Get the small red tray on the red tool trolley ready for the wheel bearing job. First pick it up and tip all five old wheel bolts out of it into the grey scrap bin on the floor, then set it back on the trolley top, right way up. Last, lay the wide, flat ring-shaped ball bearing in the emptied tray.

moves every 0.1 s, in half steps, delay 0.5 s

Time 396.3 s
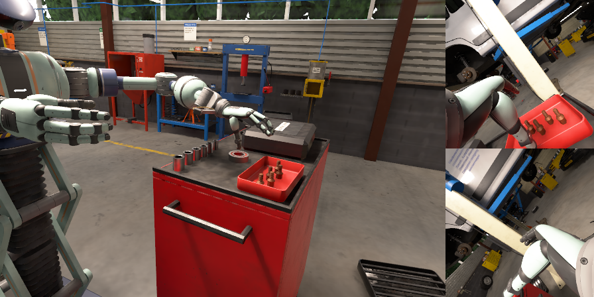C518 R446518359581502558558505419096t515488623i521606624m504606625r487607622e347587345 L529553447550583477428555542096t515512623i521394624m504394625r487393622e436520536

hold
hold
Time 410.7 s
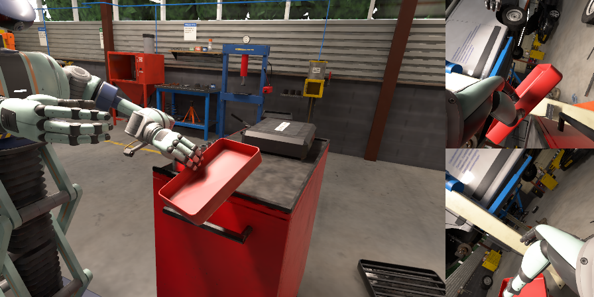C518 R446519359581502558558505419096t515488623i521606624m504606625r487607622e348587345 L487561410576565499462546581000t516457621i519444624m504444624r488442621e435560512

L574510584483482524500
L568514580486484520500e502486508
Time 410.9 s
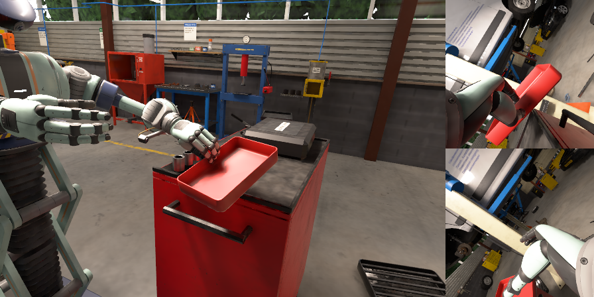C518 R446519359581502558558505419096t515488623i521606624m504606625r487607622e348587345 L497558415566575498451545575000t516457621i518444624m504444624r488442621e437555513

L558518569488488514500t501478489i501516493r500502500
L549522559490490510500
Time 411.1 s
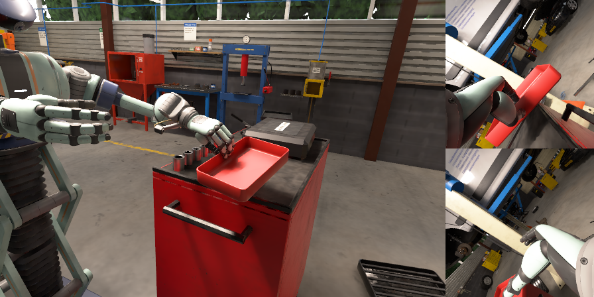C518 R446519359581502558558505419096t515488623i521606624m504606625r487607622e348587345 L506557423557582497441543568000t517457621i518444624m504444624r488443621e438552516

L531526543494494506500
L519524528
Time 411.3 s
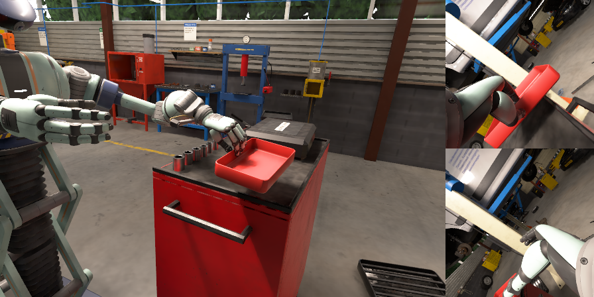C518 R446519359581502558558505419096t515488623i521606624m504606625r487607622e348587345 L515559432549587495432541561000t517457621i518444624m504445624r488444621e437550520

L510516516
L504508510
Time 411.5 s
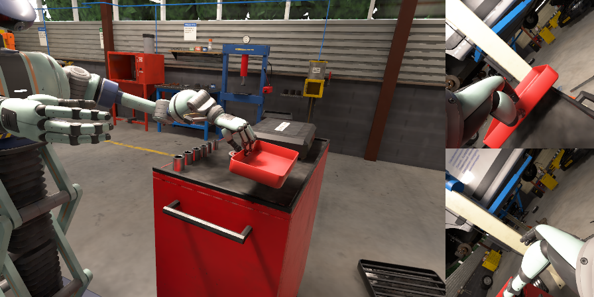C518 R446519359581502558558505419096t515488623i521606624m504606625r487607622e348587345 L522561440542590493426539555000t517457621i518444624m504445624r488445620e437549523

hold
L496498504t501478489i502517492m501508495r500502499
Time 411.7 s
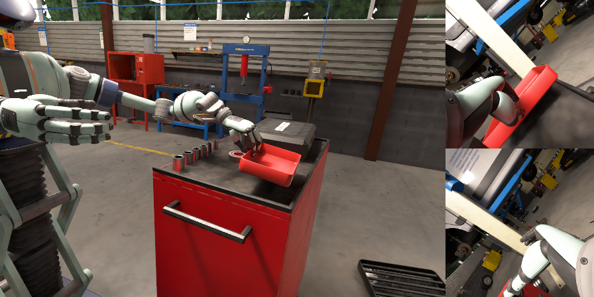C518 R446519359581502558558505419096t515488623i521606624m504606625r487607622e347587345 L527564446539592492423537552000t516457621i518444624m504445624r488445621e436548525

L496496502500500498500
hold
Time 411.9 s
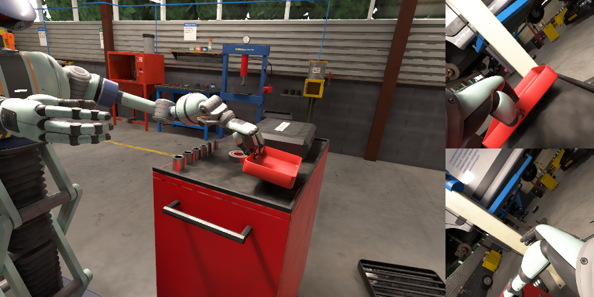C518 R446519359581502558558505419096t515488623i521606624m504606625r487607622e347587345 L530567448538592491423537551000t516457621i518444624m504445623r488445621e435549526

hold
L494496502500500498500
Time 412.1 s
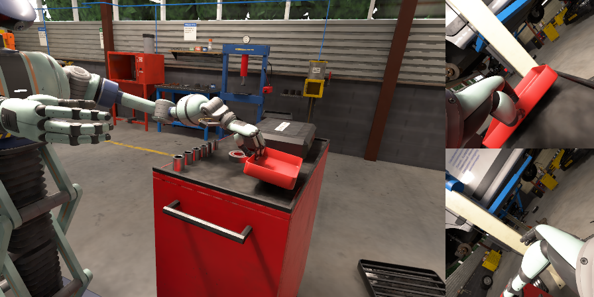C518 R446519359581502558558505419096t515488623i521606624m504606625r487607622e347587345 L530568449538592491423537551000t516457621i518444624m504445623r488445621e435549526

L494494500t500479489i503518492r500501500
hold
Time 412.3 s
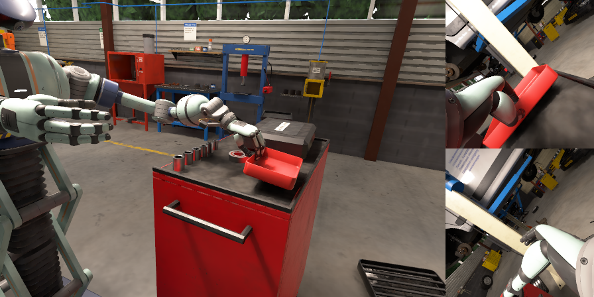C518 R446519359581502558558505419096t515488623i521606624m504606625r487607622e347587345 L530568449539592492423537551000t516457621i517444624m504445623r488445621e435549526

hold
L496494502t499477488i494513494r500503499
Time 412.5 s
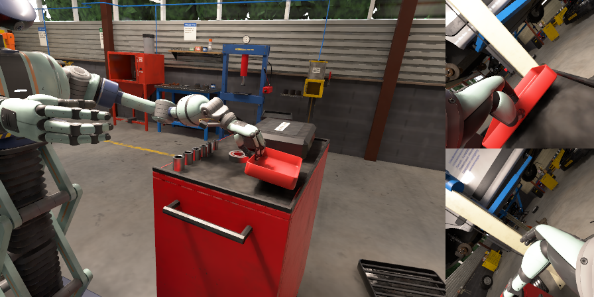C518 R446519359581502558558505419096t515488623i521606624m504606625r487607622e347587345 L530568449539592492423537551000t516457621i517444624m504445623r488446621e435549526

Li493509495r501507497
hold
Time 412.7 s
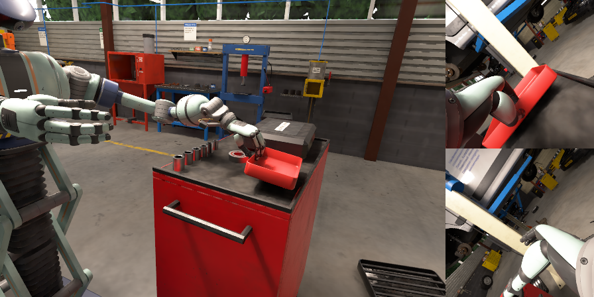C518 R446519359581502558558505419096t515488623i521606624m504606625r487607622e347587345 L530568449539592492423537552000t516457621i517444624m504445623r488446621e435549526

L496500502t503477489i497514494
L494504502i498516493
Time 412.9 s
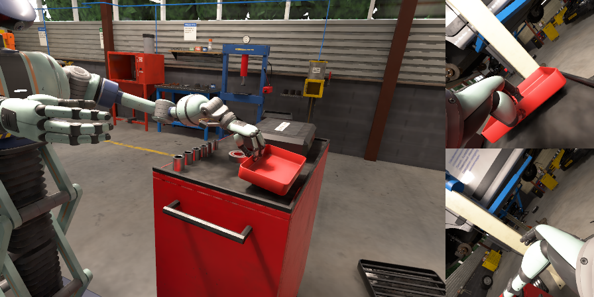C518 R446519359581502558558505419096t515488623i521606624m504606625r487607622e347587345 L530568449539592492423537552000t517459622i527447624m504445623r487443622e435549526

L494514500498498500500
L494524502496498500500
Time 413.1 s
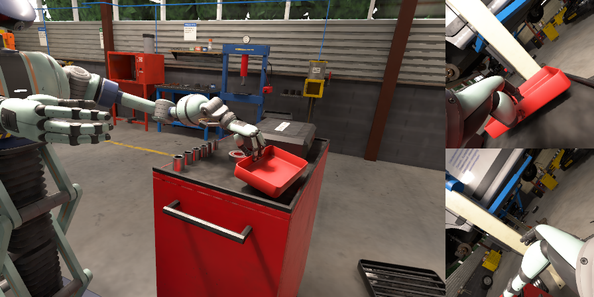C518 R446519359581502558558505419096t515488623i521606624m504606625r487607622e347587345 L530568449539592492423537552000t514458621i523445624m504444624r487442622e435549526

L494530502496498500500
L494530502496498500500
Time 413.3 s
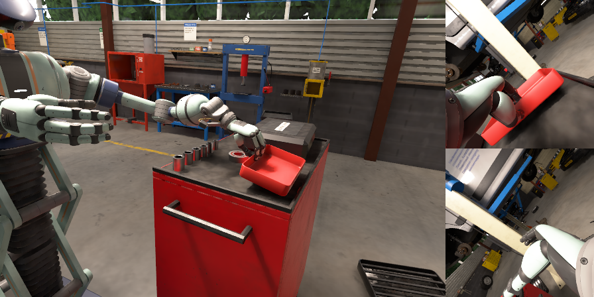C518 R446519359581502558558505419096t515488623i521606624m504606625r487607622e347587345 L530568449539592492423537552000t514457621i521444624m504445623r487444622e435549526

L494526500
L494520500t503479491r500503499
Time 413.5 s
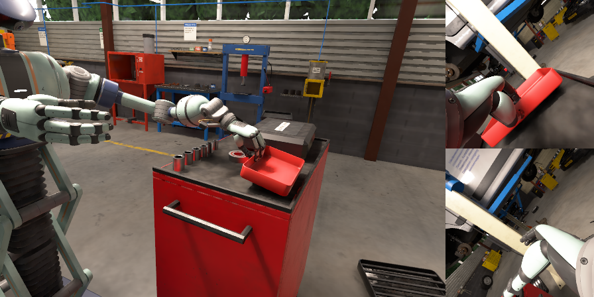C518 R446519359581502558558505419096t515488623i521606624m504606625r487607622e347587345 L530569449539592492423537552000t514458621i520444624m504445623r487444621e435549526

L494516500500500500500t501490496i500507497m500504498r500501500
L494512502t500500499i500499500m500499500r500499500
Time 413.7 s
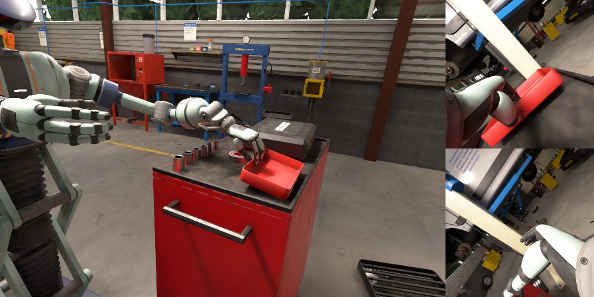C518 R446519359581502558558505419096t515488623i521606624m504606625r487607622e347587345 L530572449538592491422537550000t514458621i521444624m504445623r487444621e435551526

L496504502t500500499
Lt500501500m500499500r500498500
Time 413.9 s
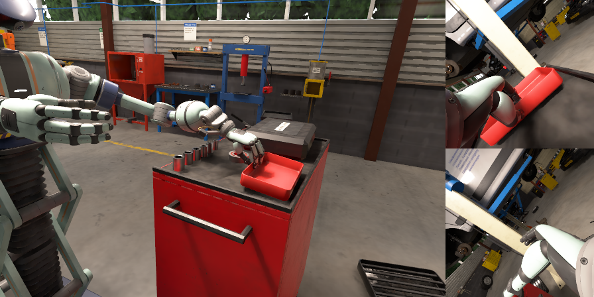C518 R446519359581502558558505419096t515488623i521606624m504606625r487607622e347587345 L530576449538592491421537549000t514457621i521445624m504445623r487445621e434553526

Li500499500m500499500r500498500
Lt500501500m500498500r500498500
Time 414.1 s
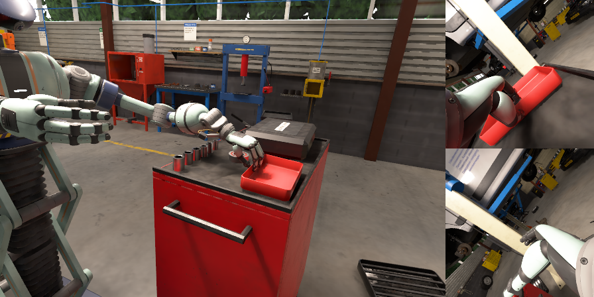C518 R446519359581502558558505419096t515488623i521606624m504606625r487607622e347587345 L530578449538592491422537549000t514458622i521445624m504445623r487445621e434554526

Lt500506500i500495500m500494500r500494500
Lt500512501i500493500m500493501r500491500
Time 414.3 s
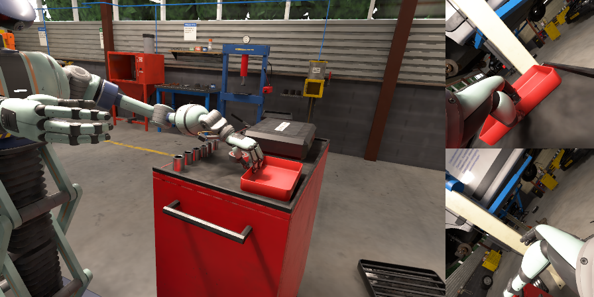C518 R446519359581502558558505419096t515488623i521606624m504606625r487607622e347587345 L530579449538592491422537550000t514459621i521443624m504444623r487444621e433554526

Lt500512503i500493501m500494502
Lt501507503i500496501
L496492502t501506502i500495501m500495501r500495500
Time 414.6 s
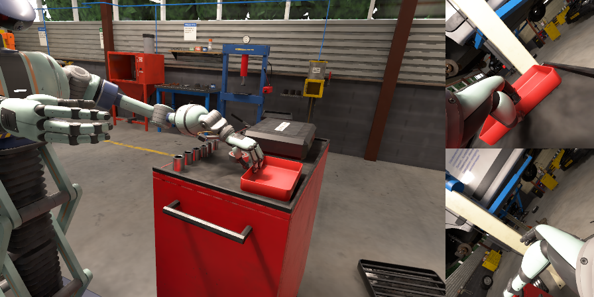C518 R445519359581502558558505419096t515488623i521606624m504606625r487607622e347587345 L530579449538592491422537549002t514460622i521442625m504443623r487443621e433555526

L496486502t501507500i500493500m500492500r500493500
L496474502t500510500i500490500m500489500r500490500
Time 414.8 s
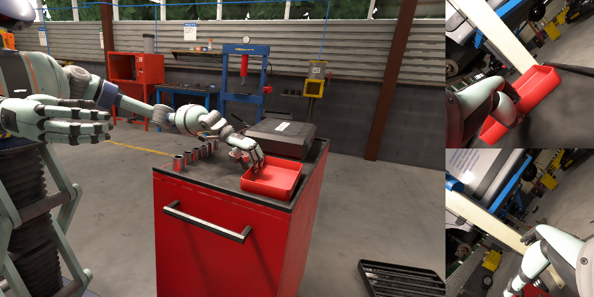C518 R446519359581502558558505419096t515488623i521606624m504606625r487607622e347587345 L530579449538592491422537549012t514465622i521438624m504438624r487438621e433555526

L496464506502502500500t500511500i500489500m500489500r500489500
L494454516506506498500t500511500i500489500m500489500r500489500
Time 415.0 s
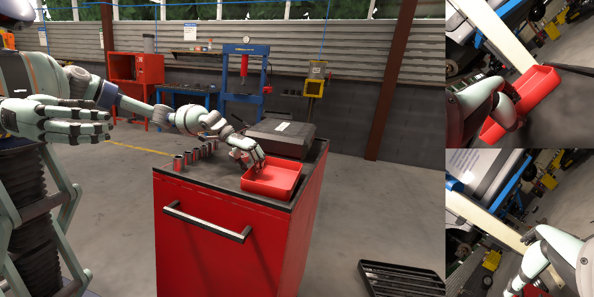C518 R446519359581502558558505419096t515488623i521606624m504606625r487607622e347587345 L530579449538592491422537549021t514471623i521435625m504436625r487434621e433555526

L489450528510510498500t500511500i500489500m500489500r500489500
L485448546516514496500t500512500i500489500m500489500r500489500
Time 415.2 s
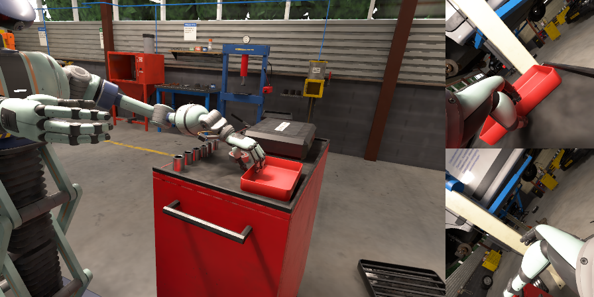C518 R446519359581502558558505419096t515488623i521606624m504606625r487607622e347587345 L530578449538592491422537549026t515474625i521433626m504433625r487432621e433554526

L481452558520520492500t500512500i500489500m500489500r500489500
L480462566524524493500t500512500i500489500m500489500r500489500
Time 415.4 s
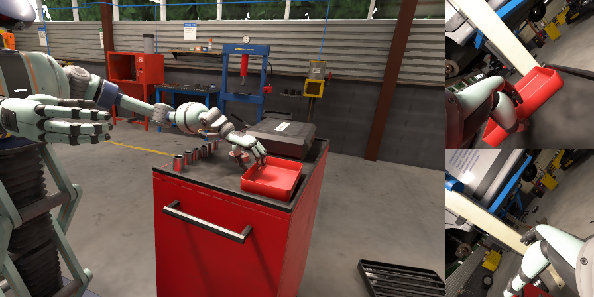C518 R446519359581502558558505419096t515488623i521606624m504606625r487607622e347587345 L530576449538592491422537550039t515480624i521426625m504426625r487425621e434554526

L480476568528526493500t500511500i500489500m500489500r500489500
L480492568528528493500t500511499i500491500m500489500r500490500
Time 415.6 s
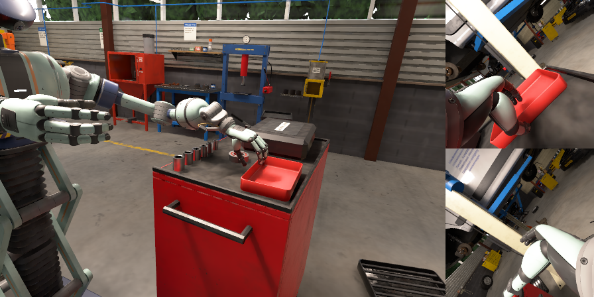C518 R446519359581502558558505419096t515488623i521606624m504606625r487607622e347587345 L529571451538592493423536553053t515487624i521419626m504419625r487418621e434551527

L478506568528528493500t500508499i500494499m500491500r500492500
L478512566530528491500i500496499
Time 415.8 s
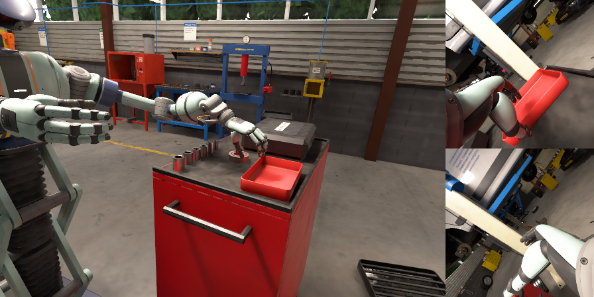C518 R446519359581502558558505419096t515488623i521606624m504606625r487607622e347587345 L528566456540592496427534560067t515494625i521412626m504412625r487411621e434548531

L481510562528528491500
L481510558526524493500
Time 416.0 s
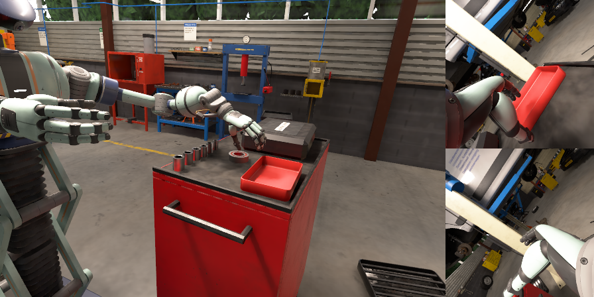C518 R445518359581502558558505419096t515488623i521606624m504606625r487607622e347587345 L526562463542591501434530569082t515502625i521405626m504405625r487404621e432544537

L483508548522520495500
L489506532514514496500
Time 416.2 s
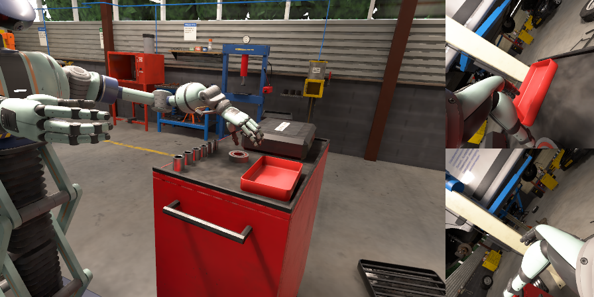C518 R446519359581502558558505419096t515488623i521606624m504606625r487607622e347587345 L524562472546588508445522581096t515510624i521398625m504397626r487396621e428540545

L494504520508508498500
L496502512
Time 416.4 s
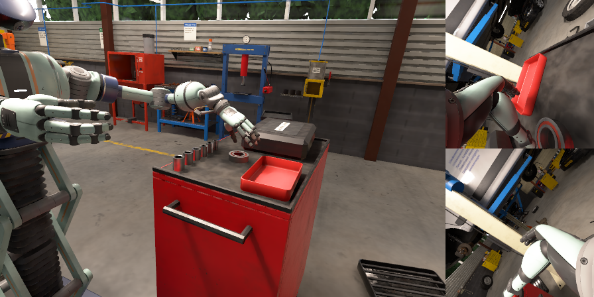C518 R446519359581502558558505419096t515488623i521606624m504606625r487607622e347587345 L522563477550586511452516586096t515511623i521397625m504395625r487394621e427539547

hold
L496498502500500500500
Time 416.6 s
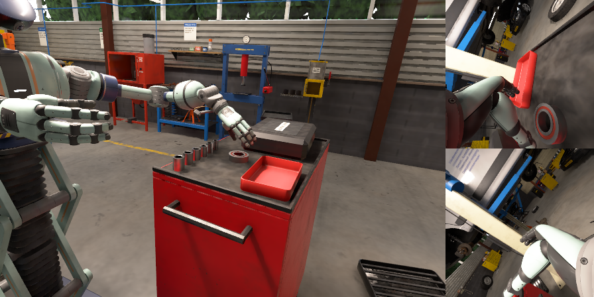C518 R445518359581502558558505419096t515488623i521606624m504606625r487607622e347587345 L520565484554583515462508592096t515511623i521395624m504394625r487394621e423537552

hold
L496500500
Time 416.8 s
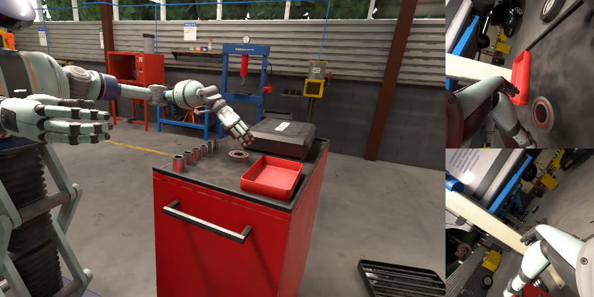C518 R445519359581502558558505419096t515488623i521606624m504606625r487607622e347587345 L520565486555582516465505594096t515511623i521395624m504394625r487394621e422536553

L498506500
L498516500
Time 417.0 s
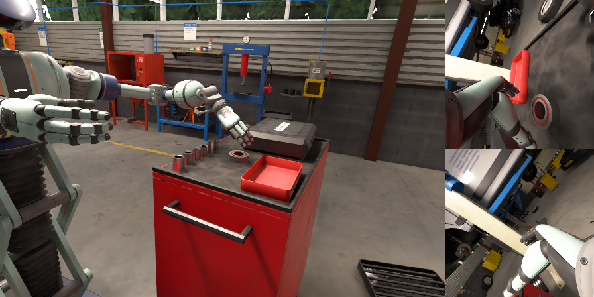C518 R446519359581502558558505419096t515488623i521606624m504606625r487607622e347587345 L520565487555582516465504594096t515511623i521395624m504394625r487394621e422536554

L498530502
L498542502e517514478
L498546502e515518478
L498542502
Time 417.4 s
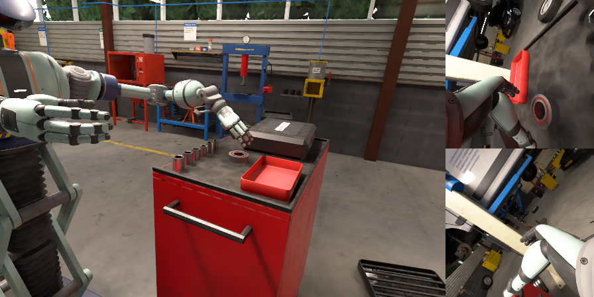C518 R445519359581502558558505419096t515488623i521606624m504606625r487607622e347587345 L520565487555582516466504594096t515511623i521395624m504394625r487394621e422536554

L496536500
L496528502t500493502i500502501m500502500r500502500
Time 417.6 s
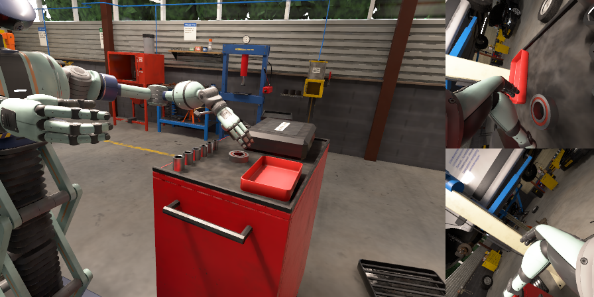C518 R446519359581502558558505419096t515488623i521606624m504606625r487607622e347587345 L520568487555582516466504594096t515511623i521395624m504394625r487394621e421537554

L496518502t500490501i500505501m500505500r500506500
L496508502t500487501i500508501m500508500r500509500
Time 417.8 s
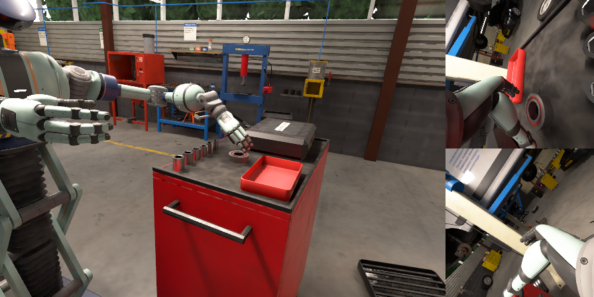C518 R446519359581502558558505419096t515488623i521606624m504606625r487607622e348587345 L520573487555582516466504594096t515511623i521395624m504394625r487394621e421538554

Lt500488500i500510500m500510500r500510500
Lt500489500i500510500m500511500r500511500
